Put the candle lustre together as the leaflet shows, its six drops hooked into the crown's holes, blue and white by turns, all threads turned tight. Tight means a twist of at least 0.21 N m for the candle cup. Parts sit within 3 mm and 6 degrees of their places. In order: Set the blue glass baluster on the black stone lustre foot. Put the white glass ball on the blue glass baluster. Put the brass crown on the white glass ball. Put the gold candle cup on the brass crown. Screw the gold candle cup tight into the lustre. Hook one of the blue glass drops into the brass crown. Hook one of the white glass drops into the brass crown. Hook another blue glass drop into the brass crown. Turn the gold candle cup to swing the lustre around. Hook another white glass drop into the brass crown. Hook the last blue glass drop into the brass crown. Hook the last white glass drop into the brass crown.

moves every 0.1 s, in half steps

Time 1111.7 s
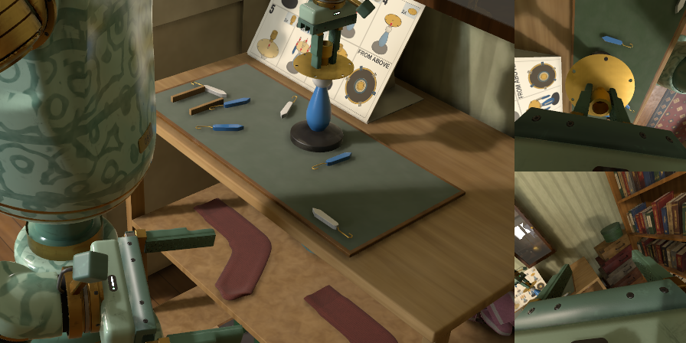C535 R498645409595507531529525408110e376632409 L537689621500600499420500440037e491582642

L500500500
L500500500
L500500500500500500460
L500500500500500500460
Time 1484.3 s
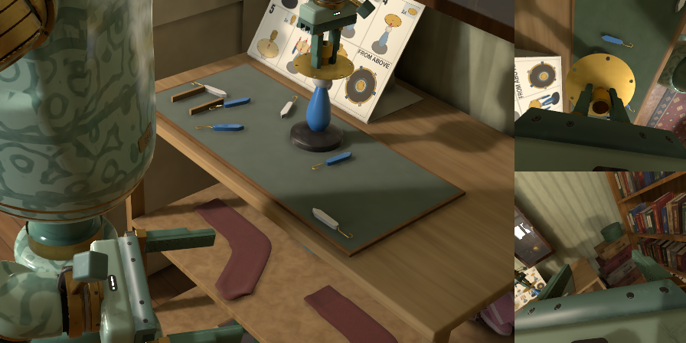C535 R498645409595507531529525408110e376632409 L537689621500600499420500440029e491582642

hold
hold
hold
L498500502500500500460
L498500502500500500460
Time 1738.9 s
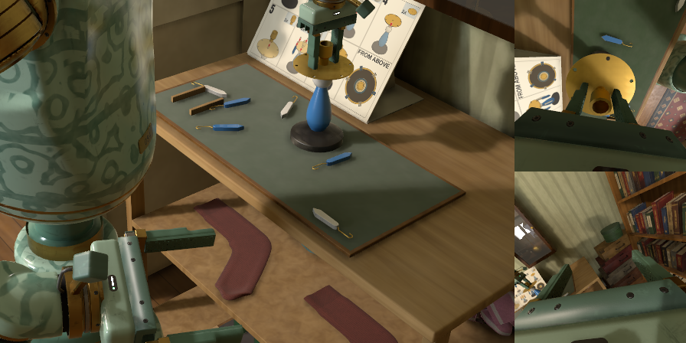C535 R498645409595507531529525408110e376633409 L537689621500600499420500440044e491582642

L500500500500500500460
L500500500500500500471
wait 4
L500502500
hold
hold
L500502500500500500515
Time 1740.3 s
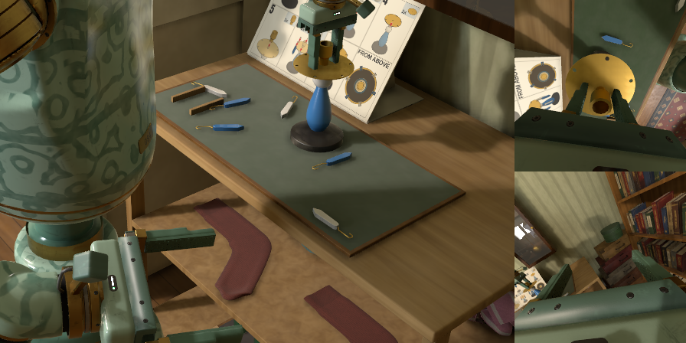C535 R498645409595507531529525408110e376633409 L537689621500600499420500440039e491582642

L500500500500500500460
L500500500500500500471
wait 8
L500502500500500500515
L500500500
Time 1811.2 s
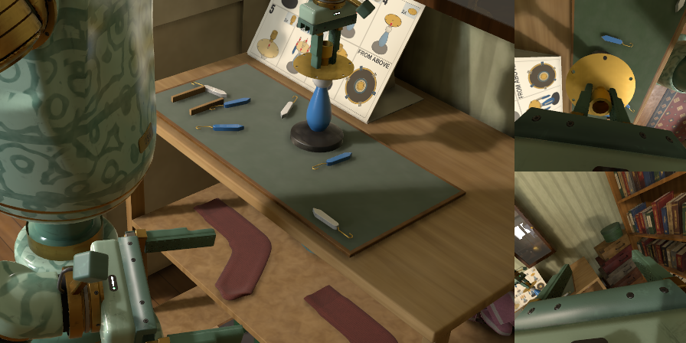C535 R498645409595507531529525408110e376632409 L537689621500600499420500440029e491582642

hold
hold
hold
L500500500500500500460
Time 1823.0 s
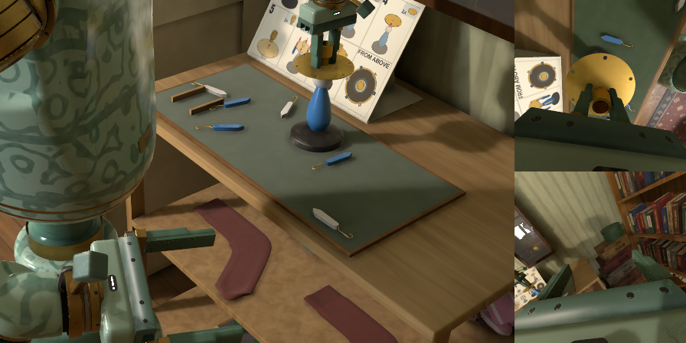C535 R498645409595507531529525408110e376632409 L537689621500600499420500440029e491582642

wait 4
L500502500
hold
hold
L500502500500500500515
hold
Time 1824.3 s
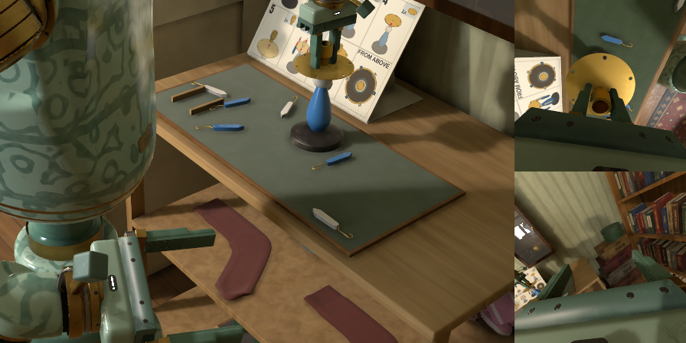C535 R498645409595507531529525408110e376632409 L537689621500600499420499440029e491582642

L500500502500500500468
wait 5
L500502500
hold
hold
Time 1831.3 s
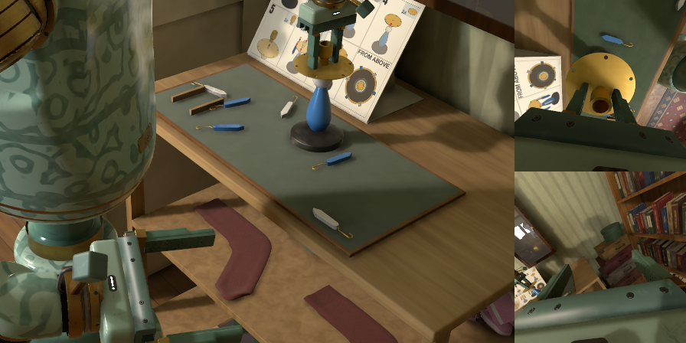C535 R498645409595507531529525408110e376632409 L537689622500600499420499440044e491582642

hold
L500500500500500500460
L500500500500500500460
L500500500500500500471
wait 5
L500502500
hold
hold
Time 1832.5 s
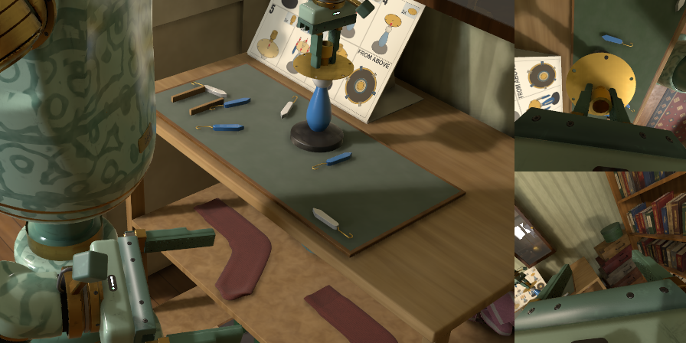C535 R498645409595507531529525408110e376632409 L537689622500600499420500440029e491582642

L500502500500500500515
hold
L498500500
hold
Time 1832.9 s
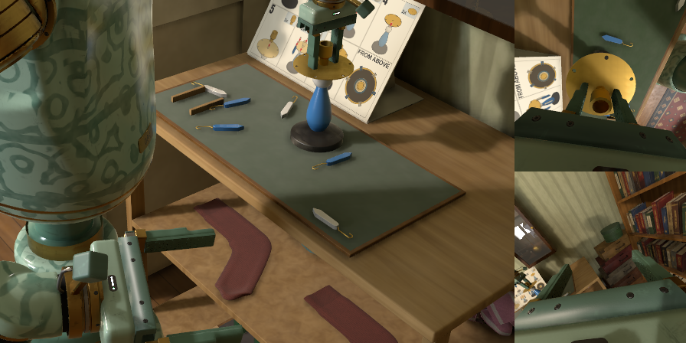C535 R498645409595507531529525408110e376632409 L537689622500600499420500440044e491582642

L500500500
hold
L500500500500500500460
L500500500500500500460
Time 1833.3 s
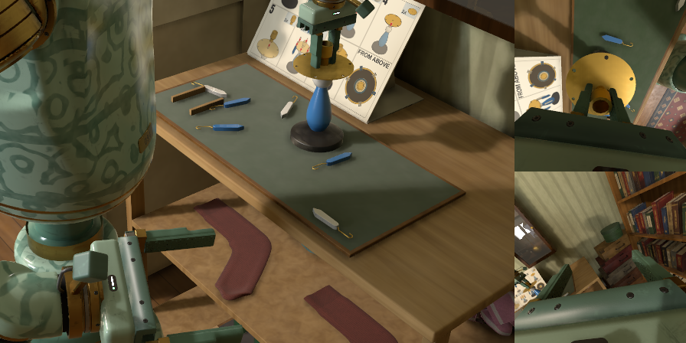C535 R498645409595507531529525408110e376632409 L537689622500600499420500440029e491582642

L500500500500500500471
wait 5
L500502500
hold
hold
L500502500500500500515
hold
L500500500
hold
hold
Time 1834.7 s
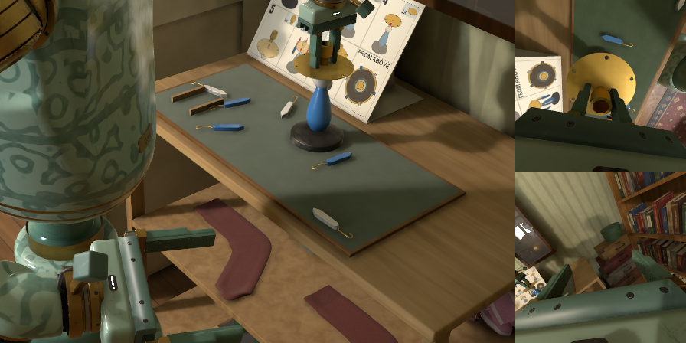C535 R498645409595507531529525408110e376632409 L537689622500600499420500440044e491582642

hold
L498500500
L498500500500500500460
L500500500498500500460
L500500500498500500460
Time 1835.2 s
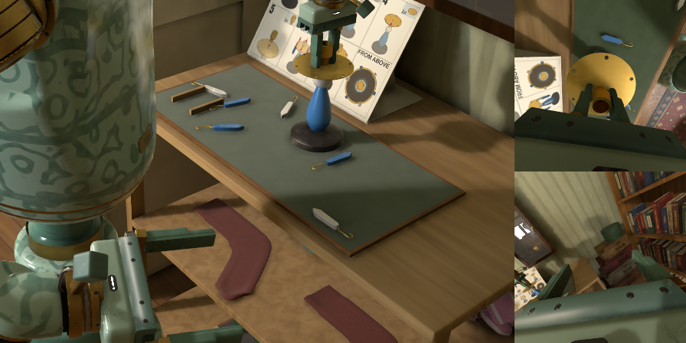C535 R498645409595507531529525408110e376632409 L537689622500600499420499440029e491582642

L500500500500500500490
L500500500500500500490
L500500500500500500490
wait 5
L498502500
hold
hold
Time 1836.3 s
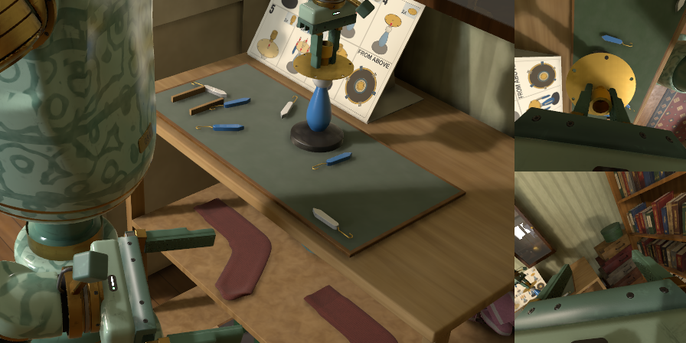C535 R498645409595507531529525408110e376632409 L537689622500600499420500440029e491582642

L500502500500500500515
L500500500
hold
hold
L498500500500500500460
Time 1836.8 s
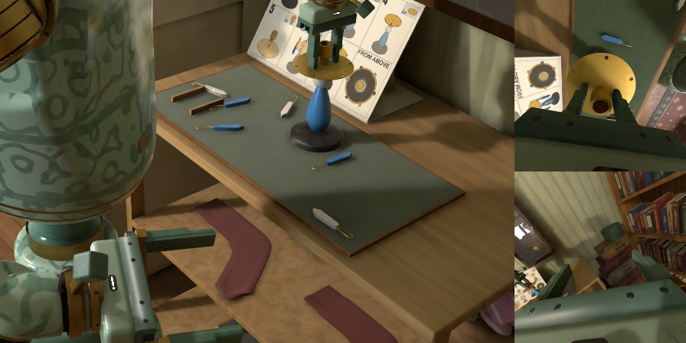C535 R498645409595507531529525408110e376632409 L537689622500600499420500440044e491582642

L498500500500500500460
L500500500500500500460
L500500500500500500490
L500500500500500500490
L500500500500500500490
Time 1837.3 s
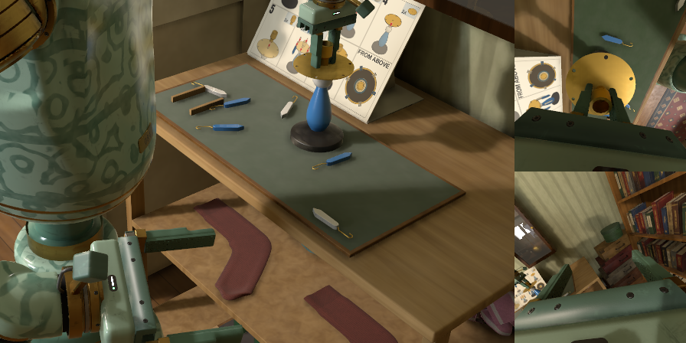C535 R498645409595507531529525408110e376632409 L537689622500600499420500440029e491582642

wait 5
L500502500
hold
hold
L500502500500500500515
hold
L500500500
hold
hold
hold
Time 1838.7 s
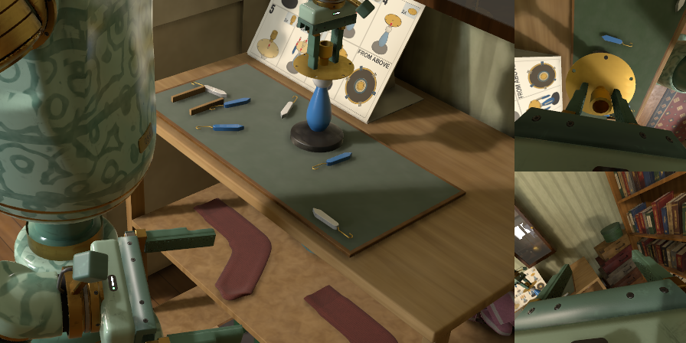C535 R498645409595507531529525408110e376632409 L537689622500600499420500440044e491582642

hold
L498500500500500500460
L498500500500500500460
L500500500500500500467
hold
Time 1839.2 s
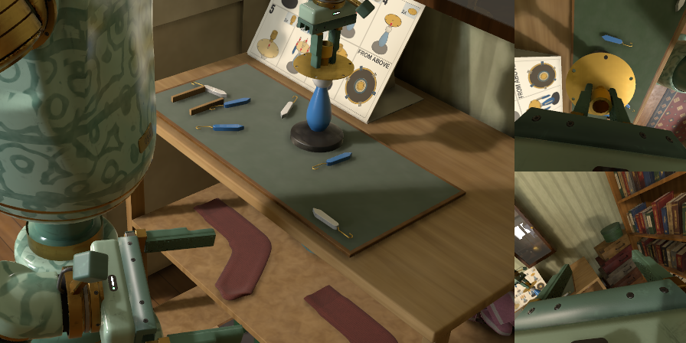C535 R498645409595507531529525408110e376632409 L537689622500600499420500440029e491582642

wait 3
L498502500
hold
hold
L500502500500500500515
hold
L500500500
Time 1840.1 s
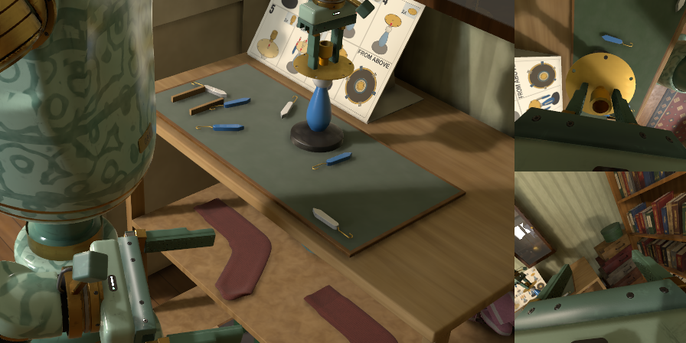C535 R498645409595507531529525408110e376632409 L537689622500600499420500440044e491582642

hold
L498500500500500500460
L498500500500500500460
L500500500500500500461
hold
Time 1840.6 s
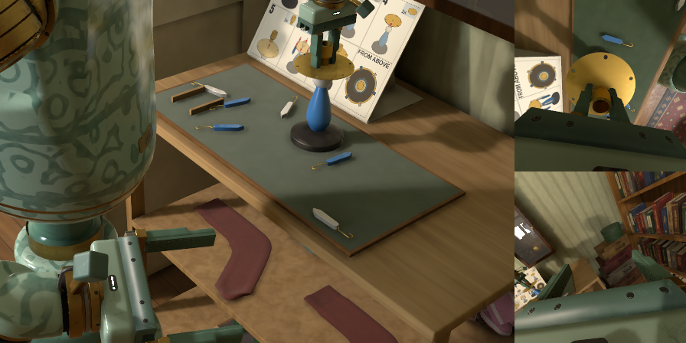C535 R498645409595507531529525408110e376632409 L537689622500600499420500440029e491582642

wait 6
L500502500
hold
hold
L500502500500500500515
hold
L500500500
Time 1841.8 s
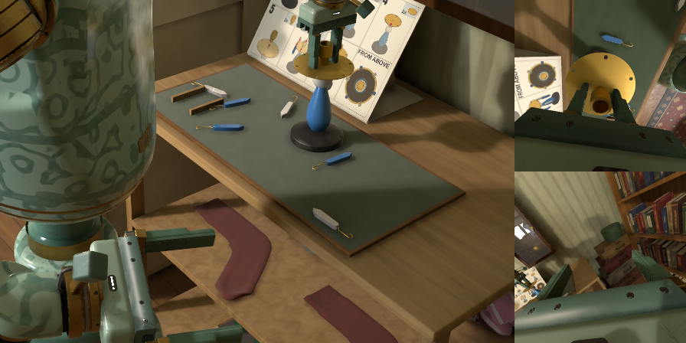C535 R498645409595507531529525408110e376632409 L537689622500600499420500440044e491582642

hold
L500500500500500498460
L498500500500500498460
L498500500498500500464
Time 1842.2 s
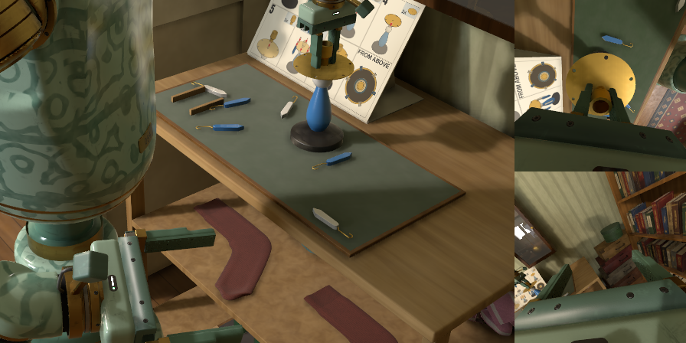C535 R498645409595507531529525408110e376632409 L537689621501600499420500440029e491582642

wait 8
L498502500
hold
hold
L498502500500500500515
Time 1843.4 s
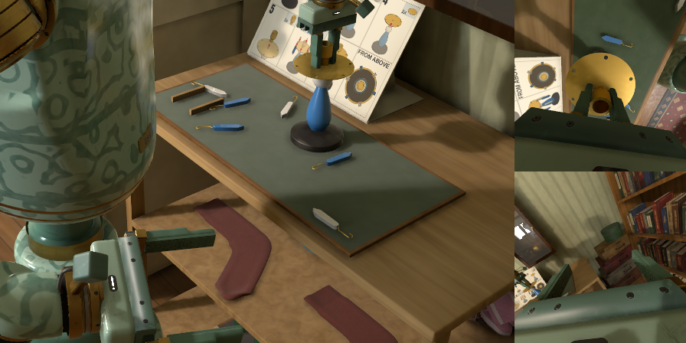C535 R498645409595507531529525408110e376632409 L537689621500600499420500440029e491582643

hold
L500500500
L500500502
hold
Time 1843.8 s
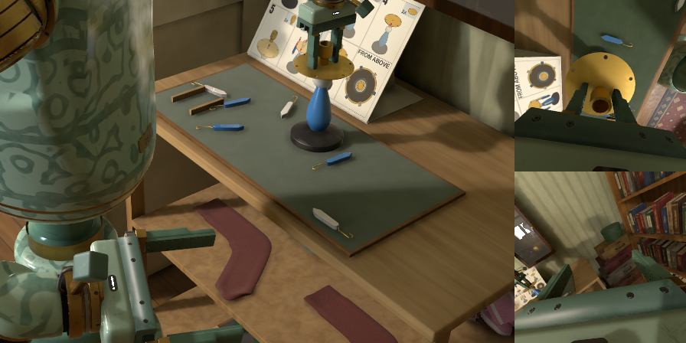C535 R498645409595507531529525408110e376632409 L537689622500600499420500440044e491582643

hold
hold
L500500500500500500460
L500500500500500500460
L500500500500500500467
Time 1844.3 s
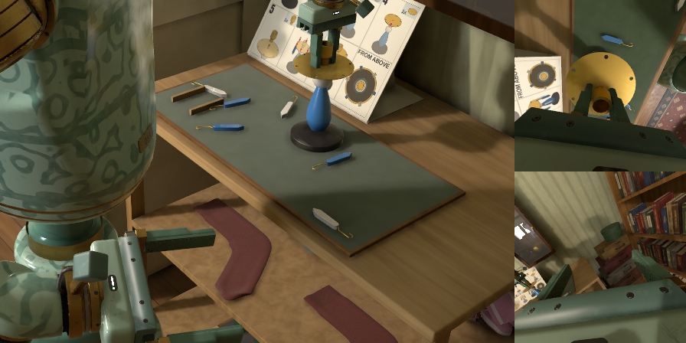C535 R498645409595507531529525408110e376632409 L537689622500600499420500440029e491582643

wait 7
L502500498
hold
hold
hold
hold
L500502500
hold
hold
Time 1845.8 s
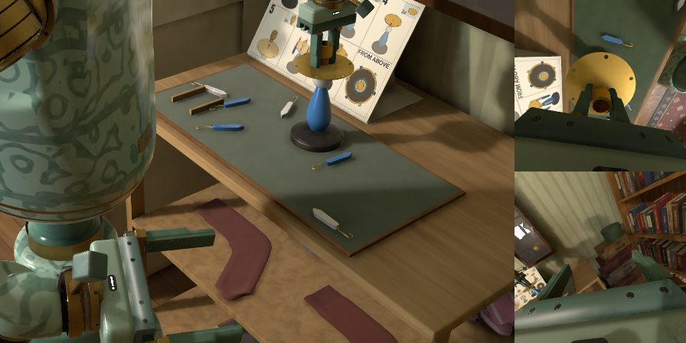C535 R498645409595507531529525408110e376632409 L537689622500600499420500440029e491582642

L502502498500500500515
hold
L500500500
hold
L500500500500500500460
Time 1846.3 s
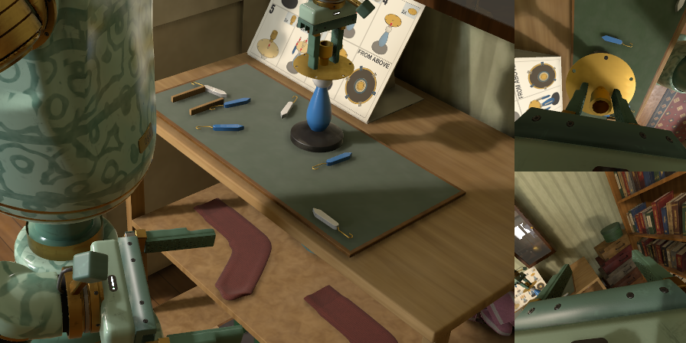C535 R498645409595507531529525408110e376632409 L537689621500600499420500440044e491582642

L500500500500500500460
L500500500500500500467
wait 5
L500502500
hold
hold
L500502500500500500515
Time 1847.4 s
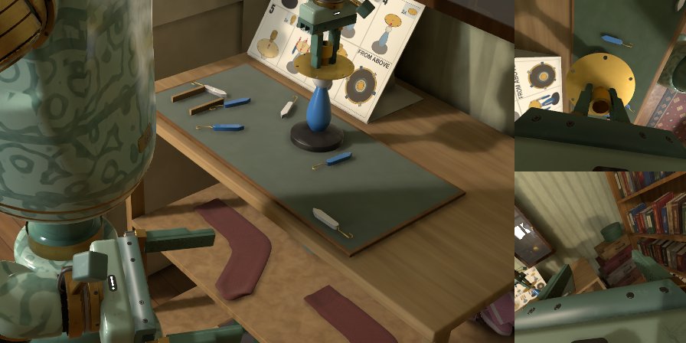C535 R498645409595507531529525408110e376632409 L537689621500600499420500440029e491582642

hold
hold
hold
L498500500500500500460
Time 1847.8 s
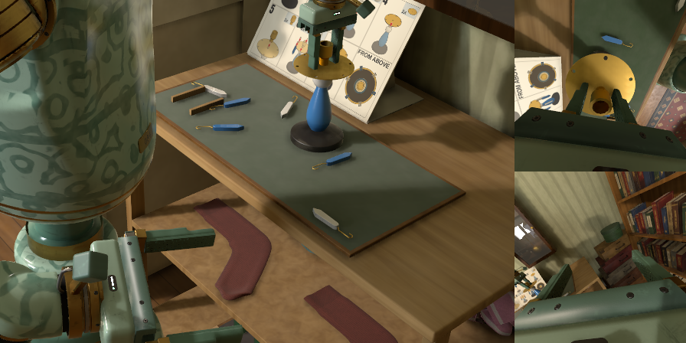C535 R498645409595507531529525408110e376632409 L537689621500600499420500440044e492582642

L498500500500500500460
L500500500500500500464
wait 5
L500502500
hold
hold
L500502500500500500515
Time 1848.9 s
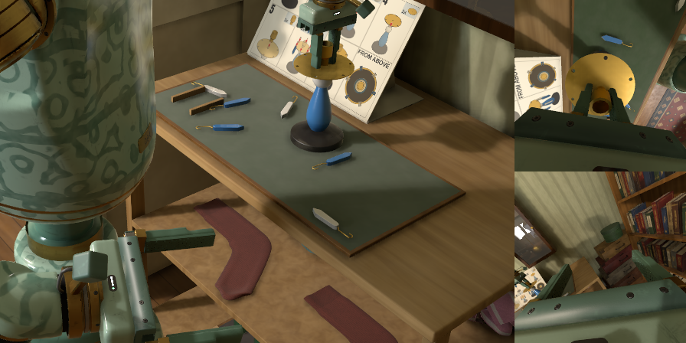C535 R498645409595507531529525408110e376632409 L537689621500600499420500440029e492582642

hold
hold
hold
L500500500500500500460
L500500500500500500460
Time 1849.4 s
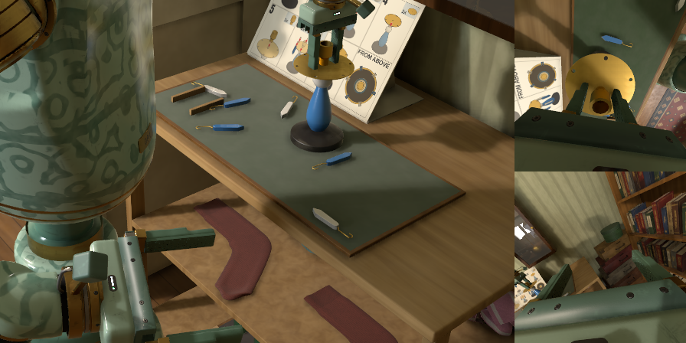C535 R498645409595507531529525408110e376632409 L537689621500600499420500440042e492581642

L500500500498500500460
L500500500500500498490
L498500500500500500490
L500500502500500500490
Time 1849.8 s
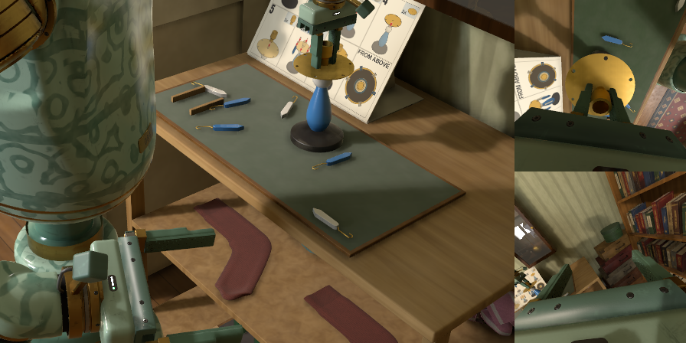C535 R498645409595507531529525408110e376632409 L537689621500600499420500440029e492581642

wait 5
L500502500
hold
hold
L498502502500500500515
hold
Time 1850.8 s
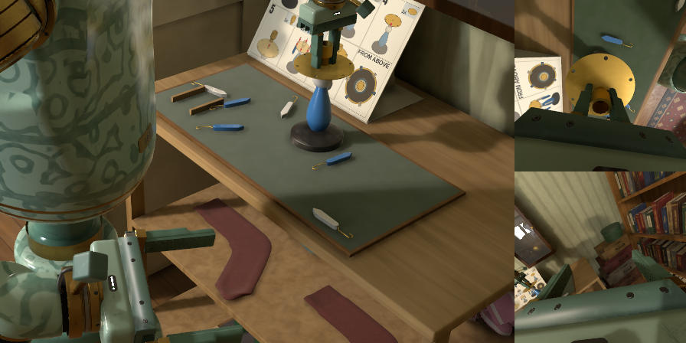C535 R498645409595507531529525408110e376632409 L537689621500600499420500440034e491582642

hold
L500500500
L500500500500500500460
L500500500500500500460
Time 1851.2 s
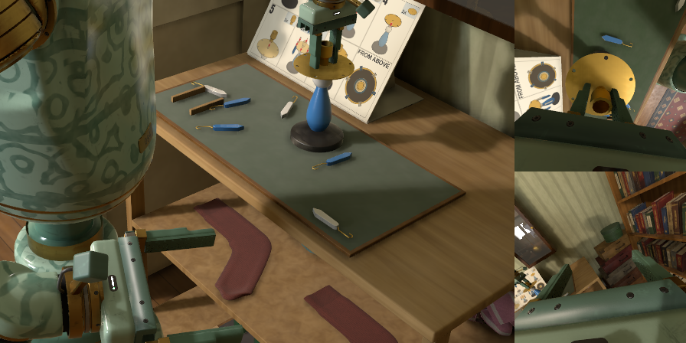C535 R498645409595507531529525408110e376632409 L537689621500600499420500440029e491581642

L500500500500500500465
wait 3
L500502500
hold
hold
L500502500500500500515
hold
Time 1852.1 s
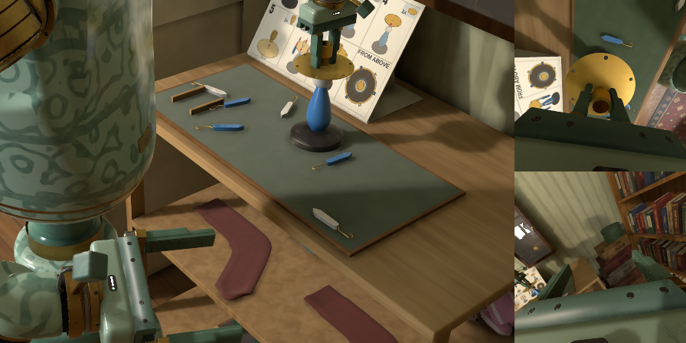C535 R498645409595507531529525408110e376632409 L537689621500600499420500440042e492581642

hold
hold
L500500500500500500460
L500500500500500500460
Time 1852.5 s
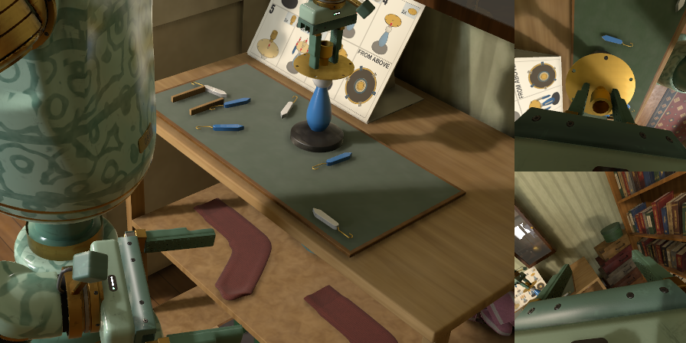C535 R498645409595507531529525408110e376632409 L537689621500600499420500440029e492581642

L500500500500500500461
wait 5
L500502500
hold
hold
L500502500498500500515
hold
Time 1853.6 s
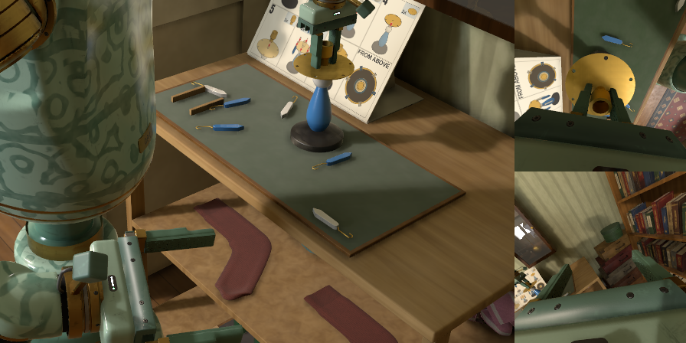C535 R498645409595507531529525408110e376632409 L537689621500600499420499440043e492582642

hold
hold
L498500500500500500460
L498500500500500500460
L498502500500500500468
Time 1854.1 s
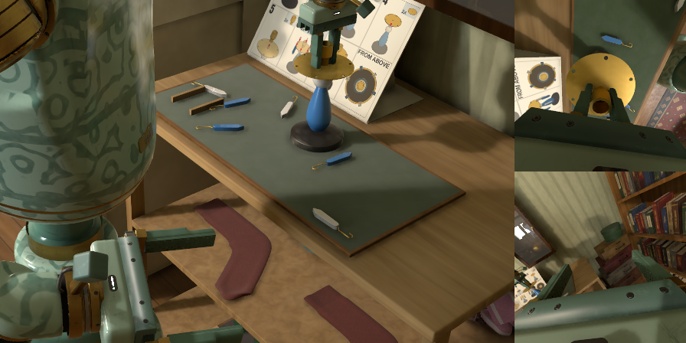C535 R498645409595507531529525408110e376632409 L537689621500600499420499440029e491582642

hold
hold
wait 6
L500502500500500500515
hold
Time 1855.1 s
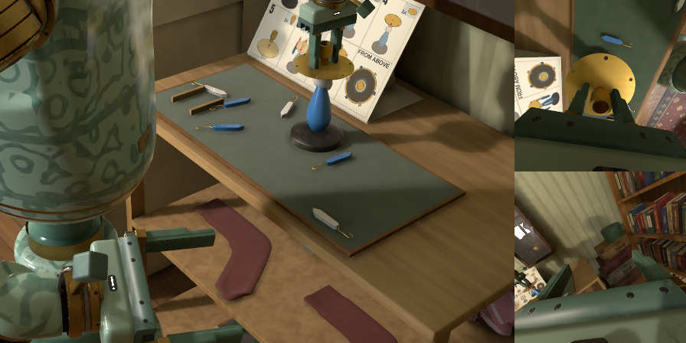C535 R498645409595507531529525408110e376632409 L537689621500600499420499440044e491582642

hold
hold
L500500502500500500460
L500500502500500500460
L500502500500500500461
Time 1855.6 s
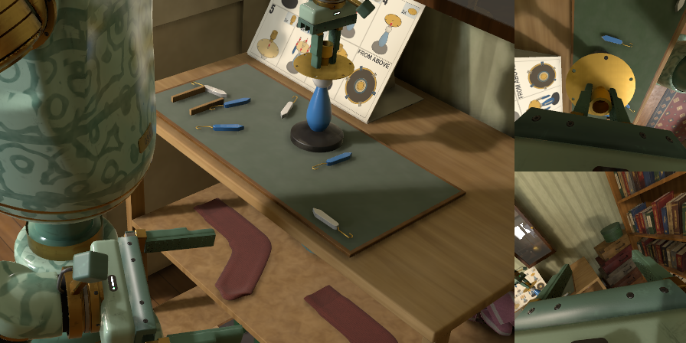C535 R498645409595507531529525408110e376632409 L537689621500600499420500440029e491581642

hold
hold
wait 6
L500502500500500500515
hold
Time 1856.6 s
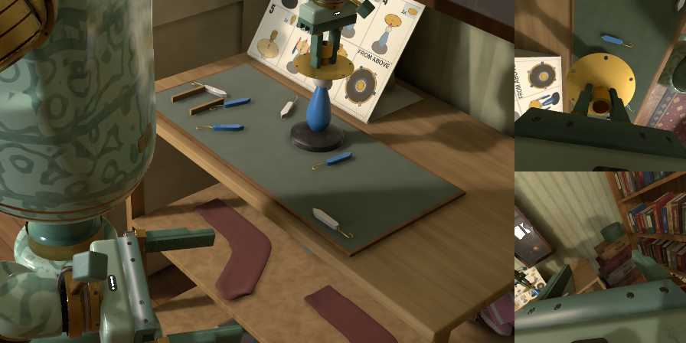C535 R498645409595507531529525408110e376632409 L537689621500600499420500440043e492581642

hold
hold
L500500500500500500460
L500500500500500500460
L498500500500500500461
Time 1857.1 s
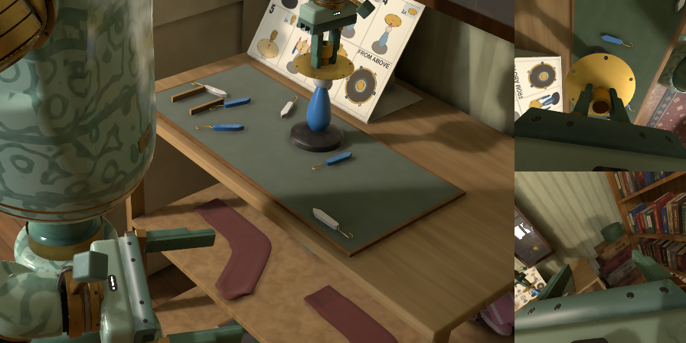C535 R498645409595507531529525408110e376632409 L537689621500600499420500440029e492581642

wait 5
L500502500
hold
hold
hold
L500502500498500500515
hold
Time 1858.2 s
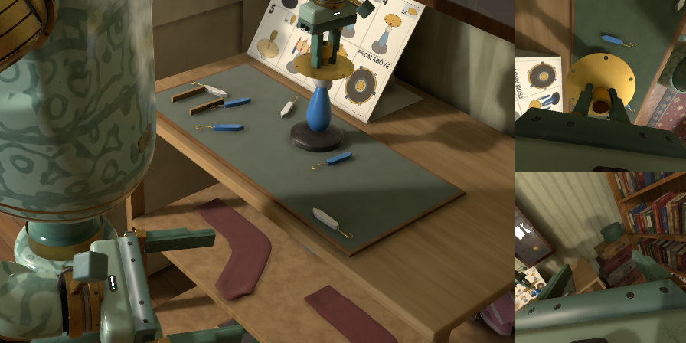C535 R498645409595507531529525408110e376632409 L537689621500600499420499440037e492581642

hold
hold
L500500502500500500460
L500500502500500500460
